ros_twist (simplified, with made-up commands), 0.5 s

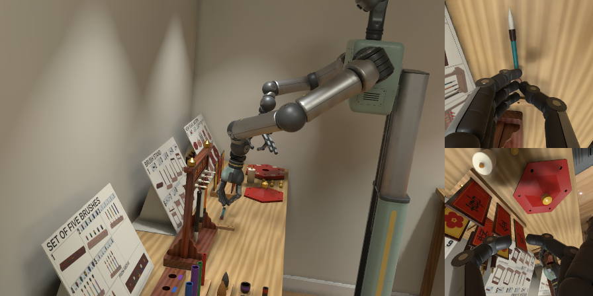R 481 -216 197, 14 35 -93, -87 49 5, 20, tips 0 -20 129, 23 103 129, 0 18 131, -23 103 129. L 546 183 73, 13 5 -99, -98 12 -12, 0, tips 0 9 145, 23 -4 147, 0 -6 147, -23 -4 146. Base. Camera 343 1899 743, 13 -96 -25, -98 -16 9

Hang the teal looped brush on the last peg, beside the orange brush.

right_twist: {linear: {x: 0.000, y: 0.000, z: 0.000}, angular: {x: 0.00, y: 0.00, z: 0.00}}
right_gripper: {position: 0.020}
right_thumb: {thumb_x: 0.000, thumb_y: 0.000, thumb_z: 0.000}
right_index: {index_x: 0.000, index_y: 0.000, index_z: 0.000}
right_middle: {middle_x: 0.000, middle_y: 0.000, middle_z: 0.000}
right_ring: {ring_x: 0.000, ring_y: 0.000, ring_z: 0.000}
left_twist: {linear: {x: 0.000, y: 0.000, z: 0.000}, angular: {x: 0.00, y: 0.00, z: 0.00}}
left_gripper: {position: 0.126}
left_thumb: {thumb_x: 0.000, thumb_y: 0.122, thumb_z: -0.002}
left_index: {index_x: 0.000, index_y: -0.165, index_z: -0.029}
left_middle: {middle_x: 0.000, middle_y: -0.125, middle_z: -0.003}
left_ring: {ring_x: 0.000, ring_y: -0.165, ring_z: -0.028}
cmd_vel: {linear: {x: 0.000, y: 0.000}, angular: {z: 0.000}}
